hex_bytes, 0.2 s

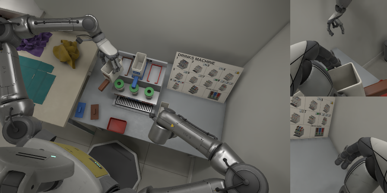R 151 950 160, 0 100 0, 93 0 36, 66, tips 12 9 134, 26 92 136, 7 92 135, -11 43 71. L -185 861 459, -6 94 -34, -84 13 52, 50, tips 13 -17 134, 26 -83 135, 8 -83 135, -11 -47 60. Base. Camera 1271, 0 94 33, 100 0 0

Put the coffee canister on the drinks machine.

8008008008008008005BE80080080080080080080080080080080080064A7F477087F7BF64FA99800800800800800800800800800800800800800800800
